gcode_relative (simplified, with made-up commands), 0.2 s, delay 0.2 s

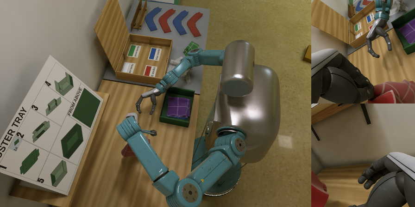R 491 65 176, -7 88 -47, 100 8 0, 45, tips 15 17 124, 21 77 125, 4 77 126. L 483 250 331, -1 9 -100, -40 91 9, 0, tips 16 -42 123, 22 -48 125, 6 -43 123. Base. Camera 283 638 1256, 13 -50 -85, -97 -25 0

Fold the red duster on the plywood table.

T1 G91 G1 X0.0 Y0.0 Z0.0 A0.0 B0.0 C0.0 S45.2
T2 G91 G1 X-2.2 Y-1.5 Z1.8 A2.8 B0.8 C-5.9 S0.5
